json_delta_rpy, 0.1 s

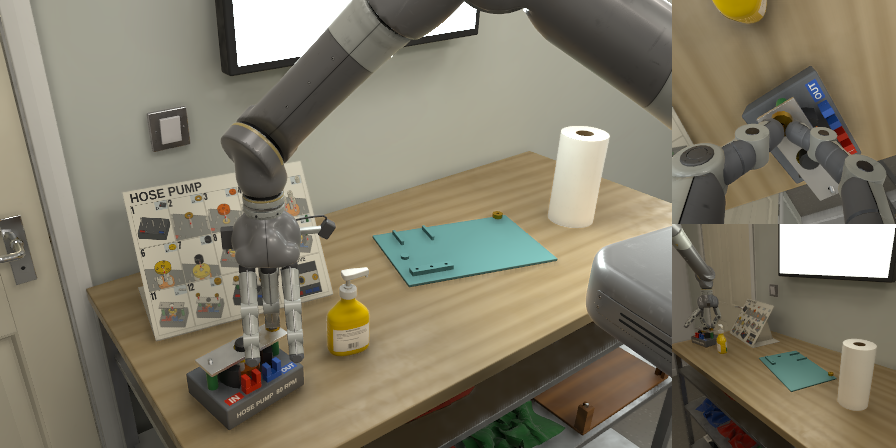R 482 453 955, 0 0 -100, -95 32 0, 1, tips 0 -12 176, 30 124 158, 0 12 179, -30 124 157. Base. Camera -307 716 1535, 80 -38 -46, -44 -90 -1

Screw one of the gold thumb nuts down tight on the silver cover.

{"arm": {"position": {"x": -0.1, "y": 0.4, "z": 0.8}, "rotation": {"roll": 0.0, "pitch": 0.1, "yaw": -11.3}, "grip": 0.00, "thumb": {"thumb_x": 0.0, "thumb_y": 2.8, "thumb_z": -0.2}, "middle": {"middle_x": 0.0, "middle_y": -2.2, "middle_z": -1.2}}}
